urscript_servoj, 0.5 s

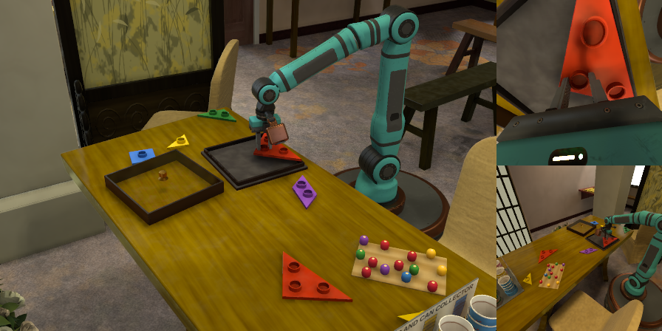R joints 20 -4 120 1 64 -87, 550 -176 55, 1 1 -100, -92 40 -1, 35. Base. Camera 1700 1205 1041, -53 -68 -51, -79 61 0
servoj([0.3500, -0.0730, 2.0907, 0.0127, 1.1141, -1.5114])
rq_move(175)
set_base([0.000, 0.000, 0.0000])

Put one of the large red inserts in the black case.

servoj([0.3520, -0.0651, 2.1095, 0.0119, 1.0891, -1.5133])
rq_move(194)
